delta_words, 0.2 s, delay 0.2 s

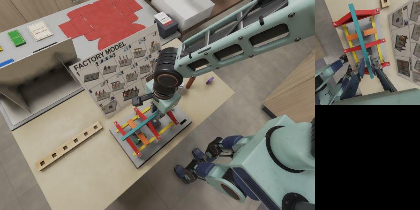R 55 549 205, 0 100 0, -64 0 77, 22. Base. Camera 741, 10 92 39, 99 -10 0

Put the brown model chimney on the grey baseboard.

R right 37 up 37 away 43 ccw 1 open 27 B500500500
